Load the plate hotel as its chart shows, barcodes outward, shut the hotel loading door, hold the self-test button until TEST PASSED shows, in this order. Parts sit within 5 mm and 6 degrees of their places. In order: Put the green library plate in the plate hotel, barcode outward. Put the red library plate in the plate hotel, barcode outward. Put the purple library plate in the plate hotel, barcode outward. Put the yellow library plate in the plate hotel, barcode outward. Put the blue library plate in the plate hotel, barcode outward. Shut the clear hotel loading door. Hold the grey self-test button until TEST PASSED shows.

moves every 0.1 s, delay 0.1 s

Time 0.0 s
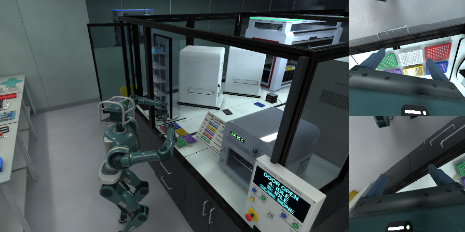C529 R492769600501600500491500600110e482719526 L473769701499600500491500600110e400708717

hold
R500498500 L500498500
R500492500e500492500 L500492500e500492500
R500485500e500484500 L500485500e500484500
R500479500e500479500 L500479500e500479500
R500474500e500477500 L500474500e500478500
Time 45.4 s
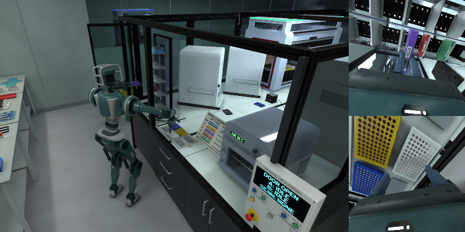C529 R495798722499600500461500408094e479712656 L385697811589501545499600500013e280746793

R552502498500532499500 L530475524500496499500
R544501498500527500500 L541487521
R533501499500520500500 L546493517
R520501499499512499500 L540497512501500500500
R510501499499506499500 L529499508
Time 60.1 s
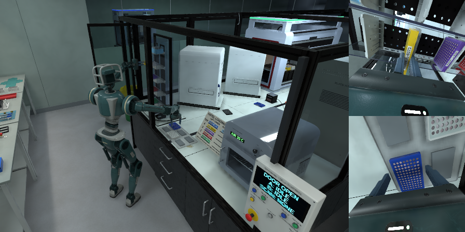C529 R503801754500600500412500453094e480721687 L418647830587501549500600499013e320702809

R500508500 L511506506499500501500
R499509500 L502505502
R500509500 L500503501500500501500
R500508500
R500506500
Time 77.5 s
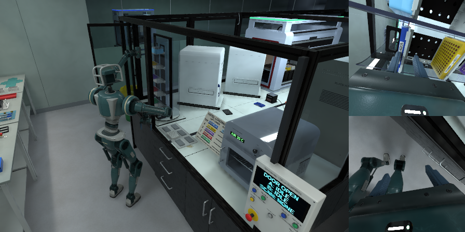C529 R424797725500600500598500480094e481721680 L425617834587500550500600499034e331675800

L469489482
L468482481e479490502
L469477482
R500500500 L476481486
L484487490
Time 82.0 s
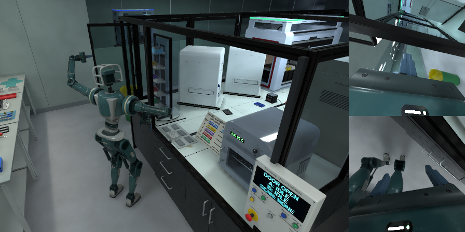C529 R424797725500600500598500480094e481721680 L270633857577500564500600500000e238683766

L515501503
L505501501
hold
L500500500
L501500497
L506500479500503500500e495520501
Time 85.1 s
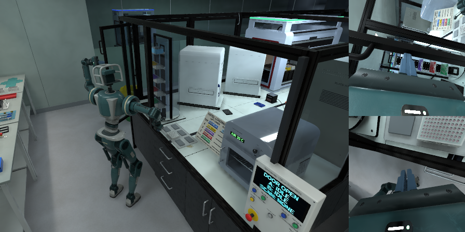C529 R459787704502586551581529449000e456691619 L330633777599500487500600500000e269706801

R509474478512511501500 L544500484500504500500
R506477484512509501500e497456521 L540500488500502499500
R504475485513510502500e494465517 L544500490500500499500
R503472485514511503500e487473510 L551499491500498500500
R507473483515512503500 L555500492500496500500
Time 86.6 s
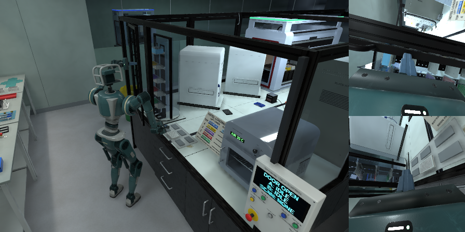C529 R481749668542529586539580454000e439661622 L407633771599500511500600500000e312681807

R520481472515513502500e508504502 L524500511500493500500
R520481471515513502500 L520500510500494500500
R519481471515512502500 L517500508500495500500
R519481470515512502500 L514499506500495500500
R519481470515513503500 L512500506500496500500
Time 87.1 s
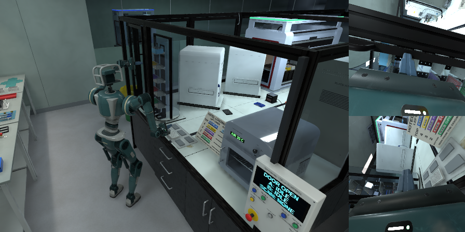C529 R492739652560507580526592472000e440663621 L420633776597500523500600500000e321678804

R519481470516513503500e502502500 L503502503
R518481470515512502500e503502501 L492504498500499499534
R518482470515512502500 L479514493
R518481469515513502500 L468527490500500500500
R515483473514511502500 L468539490
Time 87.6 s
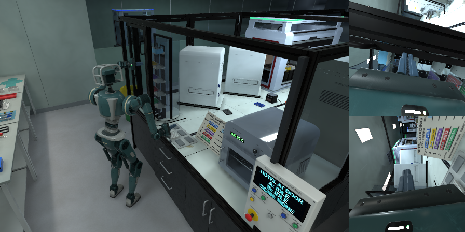C529 R502729636576490564517598495000e439664619 L419636777596500527500600500008e321678804

R513487478511509502500 L478546492e480525510
R509493486507506501500 L490536494e487517506
R504497494 L497516497
hold
hold
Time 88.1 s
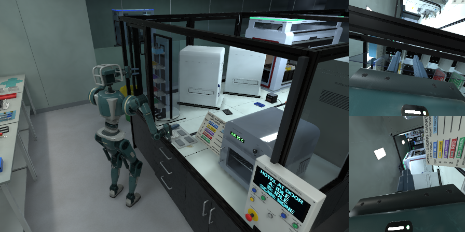C529 R507723626584482550515598509000e436664617 L408653773596500526500600500034e312688808

hold
B499499500
B498498500
B497496500
B495494500
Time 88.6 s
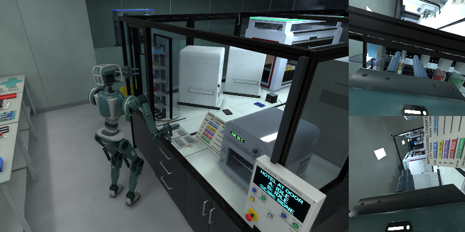C529 R508723626585482550515598509000e436664617 L409653772596500526500600500034e313688808

B493491500
B491490500
B489488500
B488486500
B486484500
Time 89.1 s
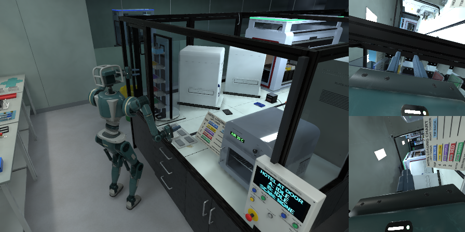C529 R510723619585482550515598509000e438664611 L411653765596500526500600500034e315688802

B485482500
B483480500
B482478500
B480477500
B478476500
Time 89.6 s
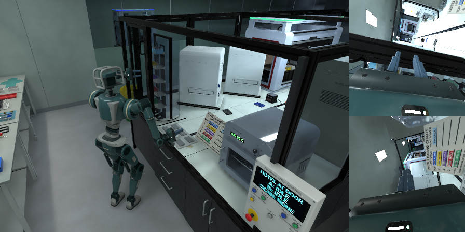C529 R515723606585482550515598509000e442664599 L416653753596500526500600500034e319688790

B477474500
L500500499 B476472500
B475470500
B473469500
B472468500
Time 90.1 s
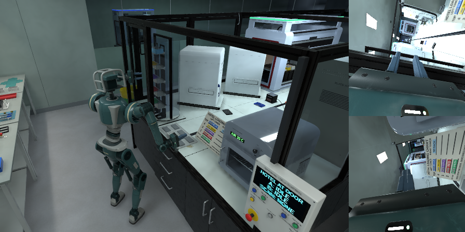C529 R521723588585482550515598509000e449664581 L423653734596500526500600500034e326688772

B471467500
B471466500
B470464500
B468463500
B467462500
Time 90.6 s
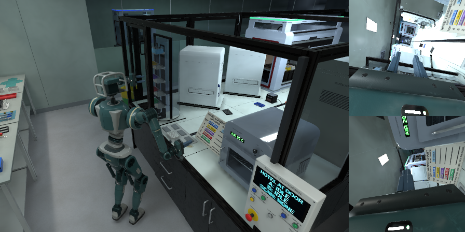C529 R530723565585482550515598509000e457664558 L431653711596500526500600500034e334688749

B467462500
B467461500
B466461500
B465460500
B465460500
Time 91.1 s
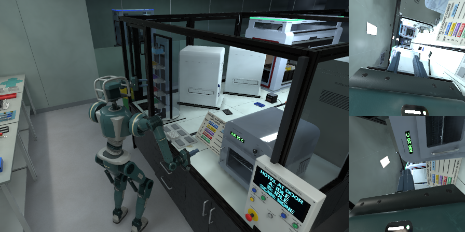C529 R539723539585482550515598509000e466664533 L440653685596500526500600500034e343688724

B465459500
B465459500
B464458500
B465459500
B465459500
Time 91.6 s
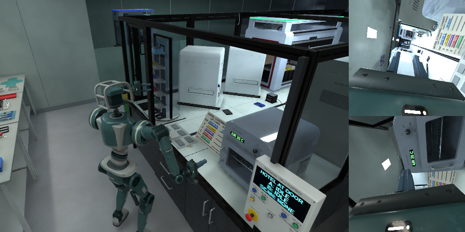C529 R549723511585482550515598509000e476664505 L450653658596500526500600500034e353688696

B465459500
B465459500
B464459500
B465460500
B466460500
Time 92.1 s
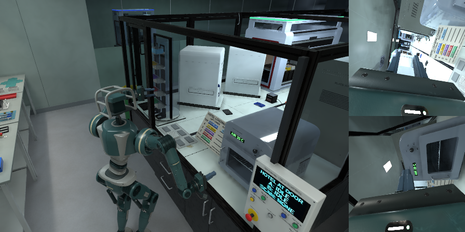C529 R559723484585482550515598509000e486664478 L460653630596500526500600500034e363688669

B466461500
B467462500
B468463500
B469463500
B470465500
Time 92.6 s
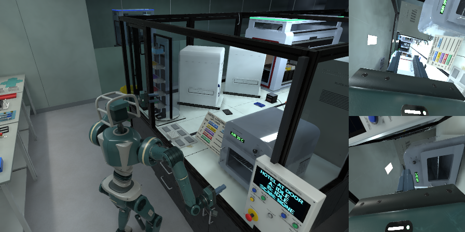C529 R568723459585482550515598509000e496664452 L469653605596500526500600500034e373688643

B470466500
B471467500
B473468500
B474469500
B475471500
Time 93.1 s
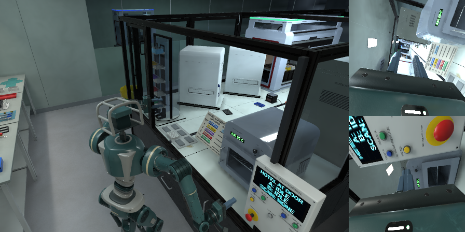C529 R576723436585482550515598509000e504664430 L477653583596500526500600500034e381688620

B476472500
B477474500
B479476500
B480477500
B482478500
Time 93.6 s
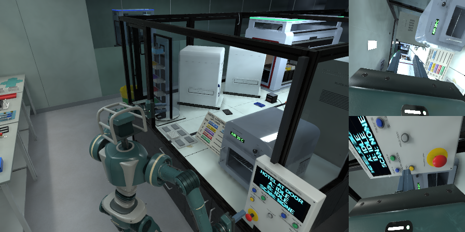C529 R583723419585482550515598509000e510664411 L484653565596500526500600500034e387688602

B483481500
B485483500
B487484500
B488486500
B489488500
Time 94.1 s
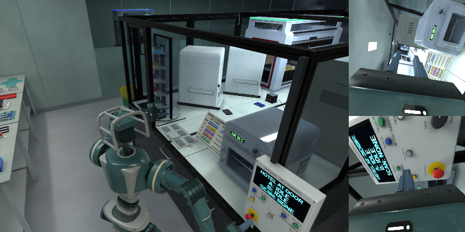C529 R587723407584482550515598509000e515664399 L488653553596500526500600500034e392688590

B491490500
B493492500
B495494500
B497496500
hold
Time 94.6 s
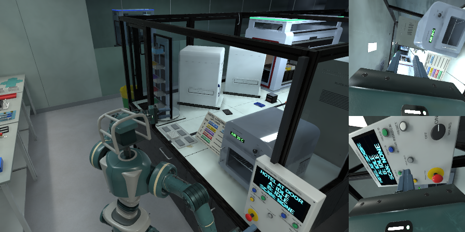C529 R589723401585482550515598509000e517664392 L490653547596500526500600500034e394688583

hold
hold
hold
hold
R509498506
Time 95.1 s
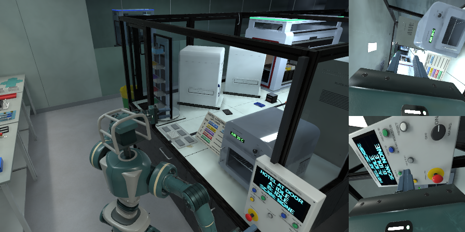C529 R589723401585482550515598509000e517664392 L490653547596500526500600500034e394688583

R519496514
R529495521499501501500
R535495525
R533497522
R527499516
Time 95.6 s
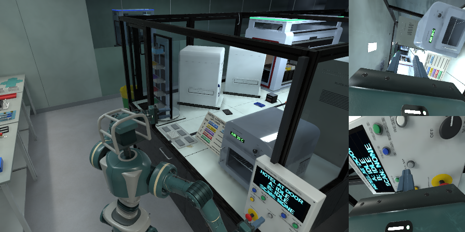C529 R602721410585483550515599508000e521664395 L490653547596500527500600500034e394688583

R518500510
R511500507
R507500504
R505500503
hold
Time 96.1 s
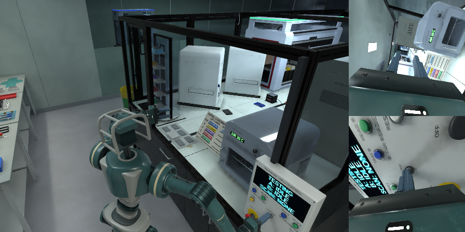C529 R610720415585483550515599508000e525666396 L490653547596500526500600500034e394688583

hold
hold
hold
hold
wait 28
R492500496
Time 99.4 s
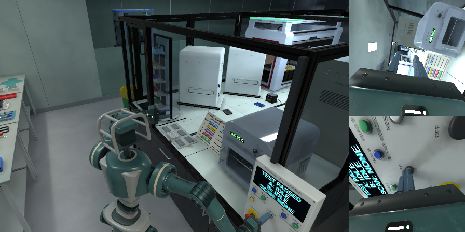C529 R610720415585484550514599508000e525666396 L490653547596500526500600500034e394688583

R480500489500500500540
R469500483500500500540
R463499479500500499540
R463499479500500499540e495492503
R464500480e499492505
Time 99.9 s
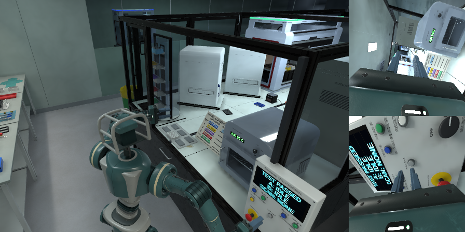C529 R596720407585483549515599508023e520663394 L490653547596500526500600500034e394688583

R471500484e497495502
R478499487
R488500493
R496500498
R500500500
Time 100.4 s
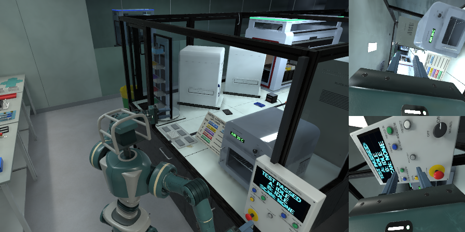C529 R584720400585483549515599508049e518661395 L490653547596500526500600500034e394688583

hold
hold
hold
hold
hold
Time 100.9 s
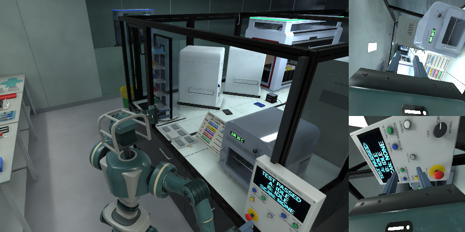C529 R584720400585483550515599508049e518661395 L490653547596500526500600500034e394688583

hold
hold
hold
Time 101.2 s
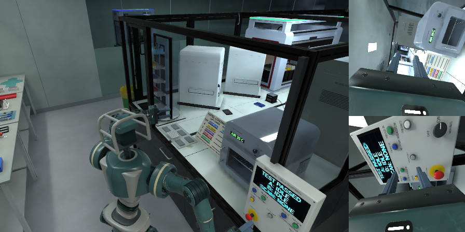C529 R584720400585483550515599508049e518661395 L490653547596500526500600500034e394688583

hold
hold
hold
hold
hold
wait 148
done
